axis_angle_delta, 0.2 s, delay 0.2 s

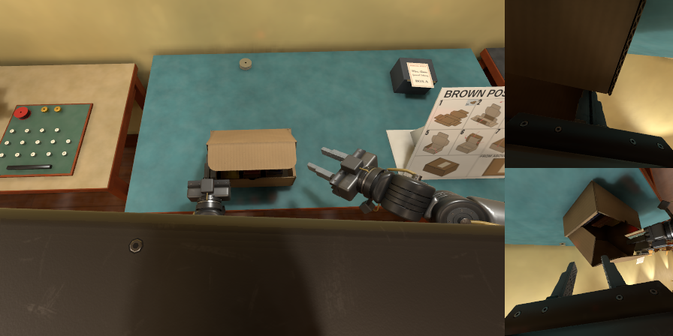R 381 -159 193, 60 64 -48, -75 65 -7, 46. L 409 131 118, 100 7 1, -7 100 0, 2. Base. Camera 109 1 746, 40 1 -92, 4 -100 0

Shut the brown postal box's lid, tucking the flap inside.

right position: 1.8 3.1 3.1; rotation: -0.33 0.50 0.80 27.6; gripper: 5.6
left position: 0.0 0.1 0.0; rotation: -0.49 -0.86 0.14 0.6; gripper: 0.0
base: 0.0 0.0 0.0
